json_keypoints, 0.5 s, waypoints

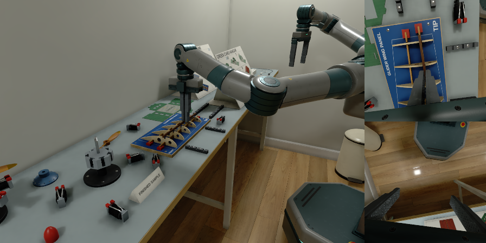R 443 -100 189, 0 0 -100, 0 100 0, 128. L 520 682 57, -1 3 -100, -94 -35 0, 4. Base. Camera -147 1274 433, 69 -60 -40, -66 -75 -2
{"right": {"points": [442.9, -99.8, 308.9, 442.5, -174.0, 189.0, 442.6, -26.0, 188.7]}, "left": {"points": [521.8, 677.9, 176.5, 509.1, 677.7, 56.6, 531.5, 686.0, 56.6]}, "base": [0.0, 0.0, 0.000]}

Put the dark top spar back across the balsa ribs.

{"right": {"points": [442.9, -99.5, 308.9, 442.3, -173.9, 189.1, 442.4, -25.9, 188.7]}, "left": {"points": [522.6, 677.9, 168.5, 511.5, 678.3, 48.6, 530.6, 685.2, 48.5]}}
